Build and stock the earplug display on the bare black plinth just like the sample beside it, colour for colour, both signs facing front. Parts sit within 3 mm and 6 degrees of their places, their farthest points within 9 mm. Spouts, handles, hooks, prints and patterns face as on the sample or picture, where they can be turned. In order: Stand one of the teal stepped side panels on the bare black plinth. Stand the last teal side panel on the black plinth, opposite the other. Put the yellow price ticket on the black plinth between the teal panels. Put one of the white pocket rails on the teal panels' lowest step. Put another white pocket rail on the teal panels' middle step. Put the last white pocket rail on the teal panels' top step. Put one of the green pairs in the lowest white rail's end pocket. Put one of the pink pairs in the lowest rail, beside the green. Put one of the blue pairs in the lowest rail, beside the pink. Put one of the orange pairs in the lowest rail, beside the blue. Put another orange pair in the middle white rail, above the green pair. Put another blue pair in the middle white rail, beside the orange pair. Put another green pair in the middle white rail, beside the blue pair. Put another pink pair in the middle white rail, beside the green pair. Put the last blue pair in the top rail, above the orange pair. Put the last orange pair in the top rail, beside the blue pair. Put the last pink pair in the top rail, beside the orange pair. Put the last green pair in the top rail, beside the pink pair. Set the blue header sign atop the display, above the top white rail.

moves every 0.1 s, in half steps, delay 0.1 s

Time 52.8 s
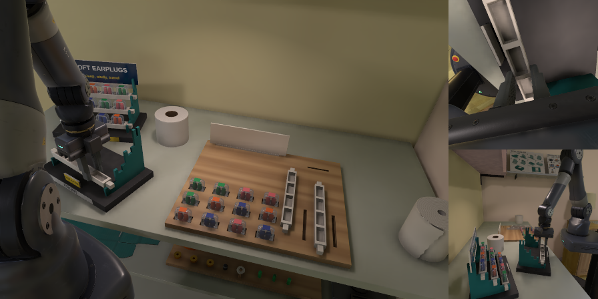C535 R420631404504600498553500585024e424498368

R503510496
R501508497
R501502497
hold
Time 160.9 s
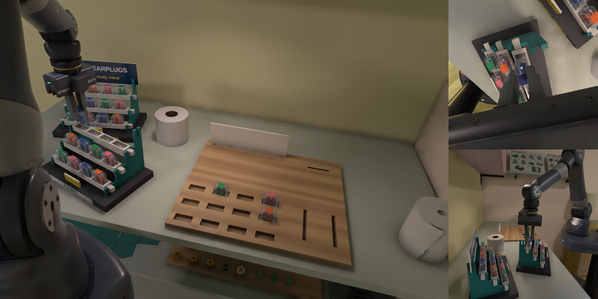C535 R405607435499600501552500585016e420499369

R499512498
R501512497
R501512497
R502514499
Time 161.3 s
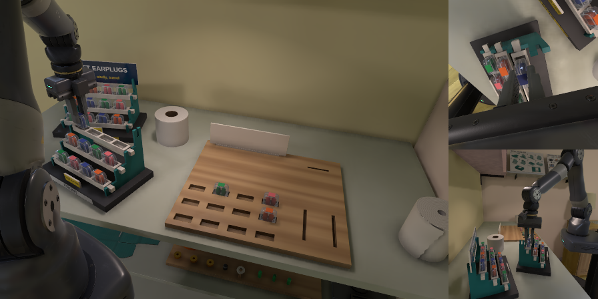C535 R405610435499600501552500585016e420500371

R502512499
R501506497
hold
hold
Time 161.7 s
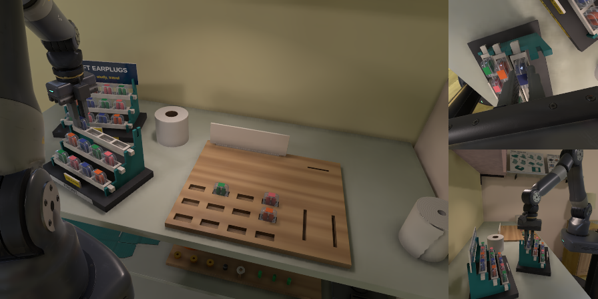C535 R405612435499600501552500585016e420501371

hold
R502498499500500500510
R502498499500500500506
hold
hold
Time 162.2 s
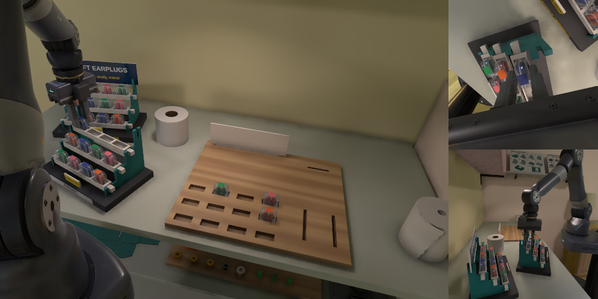C535 R405612435499600501552500585022e420501371

hold
hold
R502486499
R502468499
R504444498
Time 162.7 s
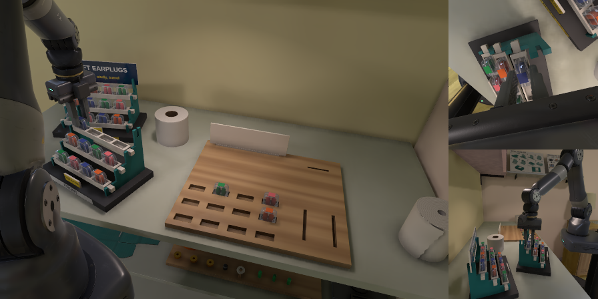C535 R405609436499600501552500585022e420500370

R507430496
R521434489
R543452479500498500507
R573478468500496500500
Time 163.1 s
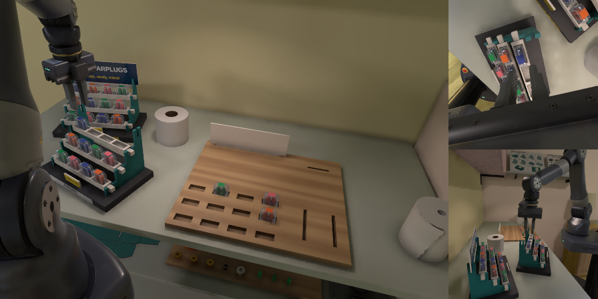C535 R410596433499600501552499586025e424495362

R597498457500494500500
R611506453500494500500
R616508450499492498500
R617512447499492498500
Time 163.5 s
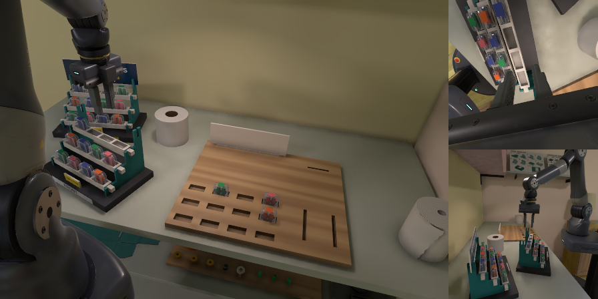C535 R433597424499600501547499588029e432491354

R613514449500492500500
R616518450500490500500
R614522451499488498500
R614526451499490498500
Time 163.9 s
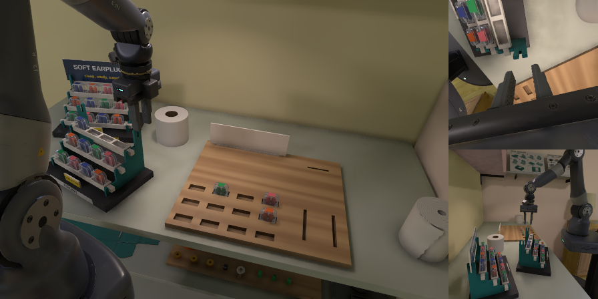C535 R458601413499600501541500591029e440490350

R614528451499490498500
R616528450499490498500
R614528451499490498500
R614528451502490499500
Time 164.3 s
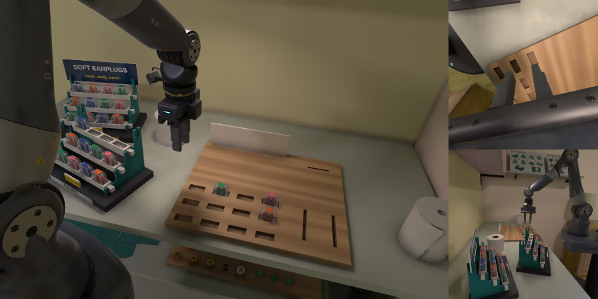C535 R482607402499600500534500594029e450491350

R614528451502490499500
R614528451499490498500
R612530452499490498500
R612530452499492498500
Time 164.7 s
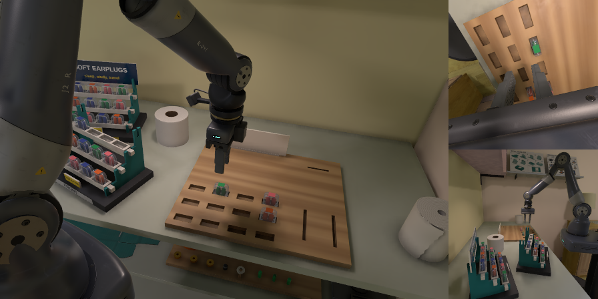C535 R507613391499600501527499596029e464496350

R611530453499494498500
R597536460499494498500
R576542469
R545544483501498497500
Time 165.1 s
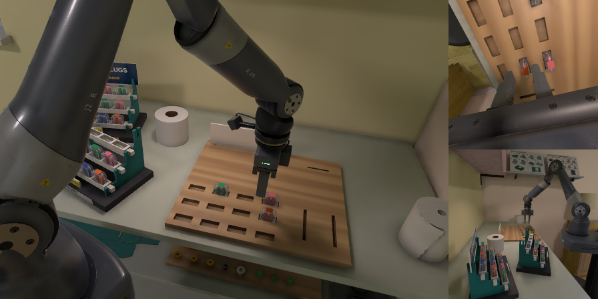C535 R528621383499600500523500597029e479503350

R519538492
R504522498
hold
hold
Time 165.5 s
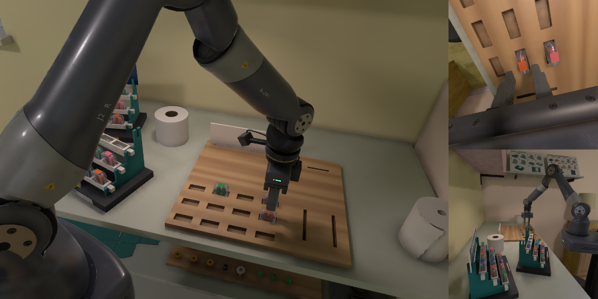C535 R531627382500600501523499597029e483506351

hold
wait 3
R497500499
hold
hold
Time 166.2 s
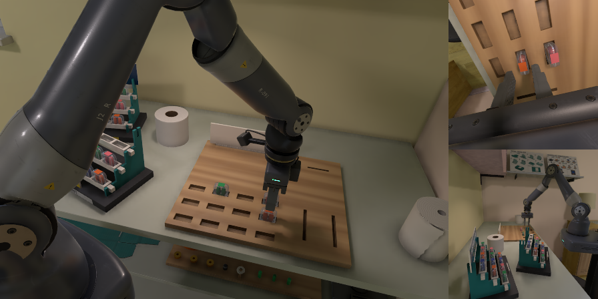C535 R530627382500600501523499597029e482506351

hold
R499510498500506500500
R499524498500510500500
R499532498500508500500
R500532500500506500500
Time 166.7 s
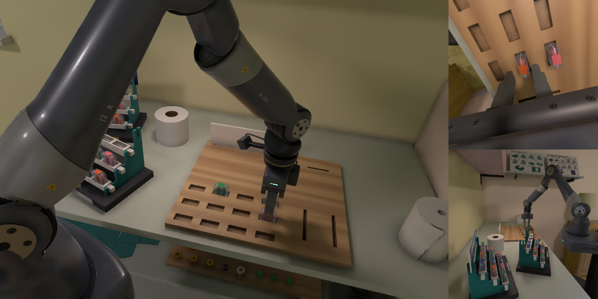C535 R530631382500600501528499596029e485509353

R500528500
R499522498500500500497
R499516498500500500496
R499508498
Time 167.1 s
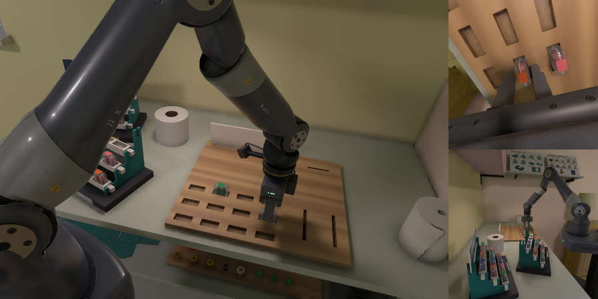C535 R531637382500600501529500596025e487512354

R500502500500500500497
hold
R497498499500500500497
R497498499
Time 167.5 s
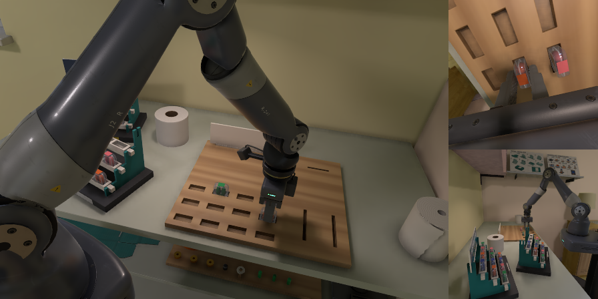C535 R531637382500600500529500596019e487512355

R499498498500500500497
hold
R500500500500500500497
hold
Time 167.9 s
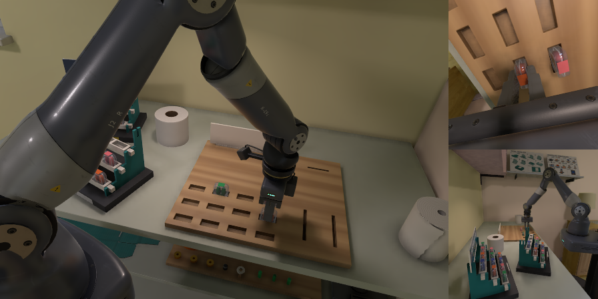C535 R531637382500600500529500596016e487512355

R499492498
R499478498500500500496
R497456499500500500509
R496436502
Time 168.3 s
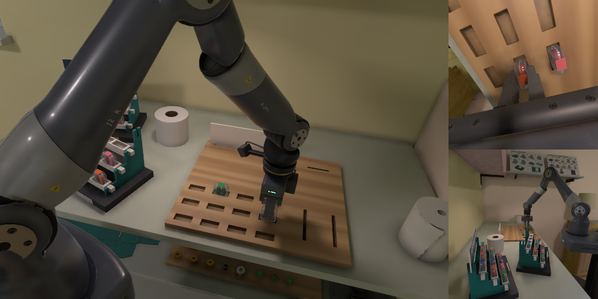C535 R530632382500600500529500596015e485509353

R480428509
R453436518500502500500
R425446529500504500500
R404456537500506500500
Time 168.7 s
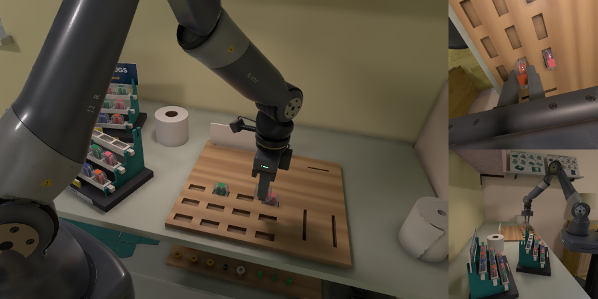C535 R521618386500600500530500595016e473500351

R394460543500506500500
R390462545501506502500
R388462546501508502500
R390464545501508502500
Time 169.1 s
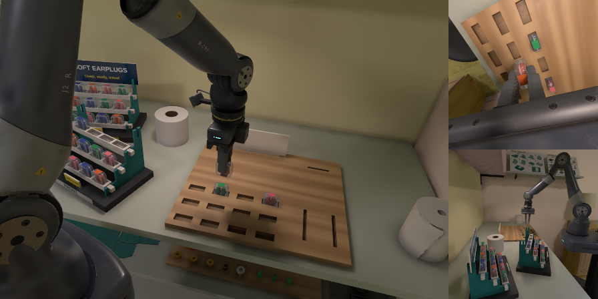C535 R497610396500600500535499594016e457493350

R388462546501508502500
R390462545501508502500
R392462544501508502500
R388462546499510503500
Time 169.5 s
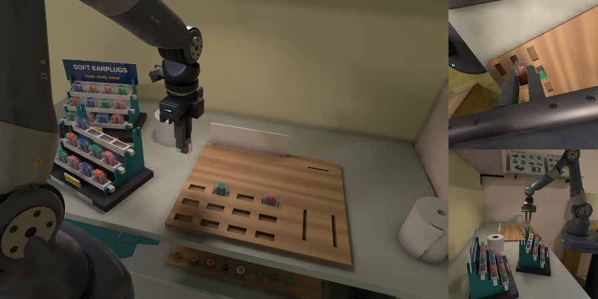C535 R472601406500600501541499591016e444489347

R391464547499510503500
R391464547501508502500
R389470547501508502500
R383480549501508502500
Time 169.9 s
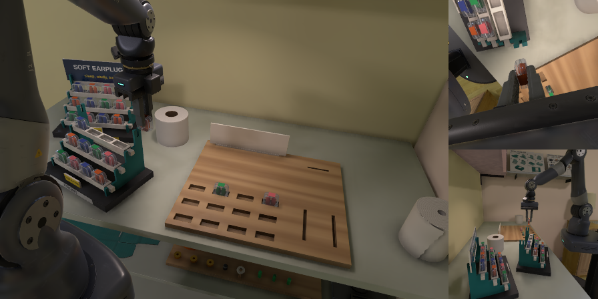C535 R448594416500600500547500588016e436488347

R385496548501508502500
R386512549501506502500
R396532544501506502500
R413552537
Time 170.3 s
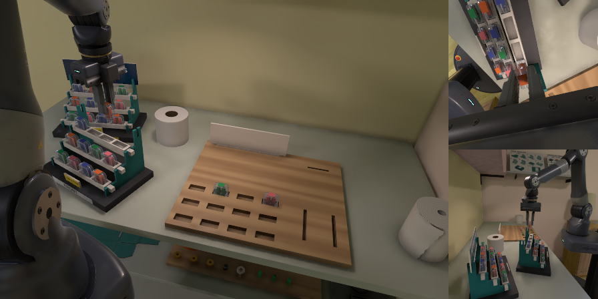C535 R423596425500600500552500586016e429491356

R442556527501502502500
R473550512
R490536503
hold
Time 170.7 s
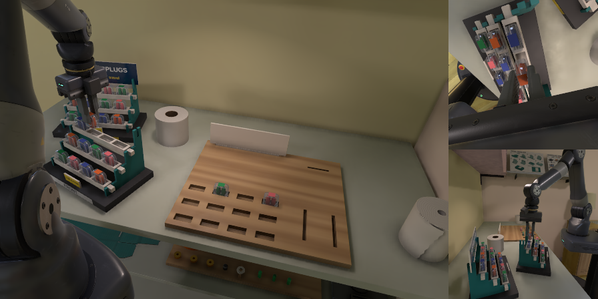C535 R415607429499600500552500585016e425496364

R502502499
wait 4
R504498498
hold
R503498496
